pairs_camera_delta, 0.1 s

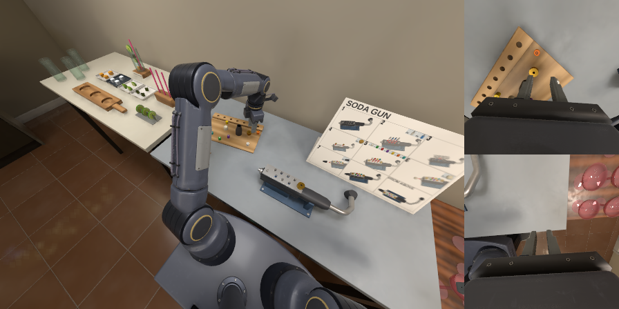R 513 295 326, 0 58 81, 84 44 -32, 20. L 97 -134 757, 0 58 81, 25 79 -57, 35. Base. Head 33 54. Camera 620, 0 -58 -81

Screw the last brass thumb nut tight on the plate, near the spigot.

R: position x=+0 y=+0 z=+0 | L: position x=-6 y=+0 z=+28 rotation rx=-0.1 ry=-3.5 rz=-4.8 | base forward=+0 left=+0 turn_left=+0.0
